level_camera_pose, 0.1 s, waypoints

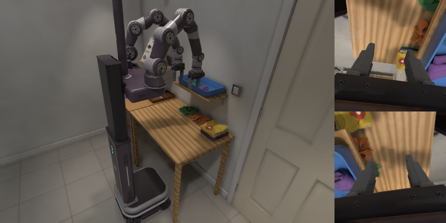R 201 518 1250, -4 100 6, -85 0 -53, 58. L 96 517 1411, 3 100 -6, 85 1 52, 58. Base. Camera 951, 1 50 86, 100 -2 0
R550629562496600506415500447058 L524629603503600494585501552058 B500500500

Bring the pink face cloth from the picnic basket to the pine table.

R551630562497600507415501447058 L525630603503600493585501553058 B467514502
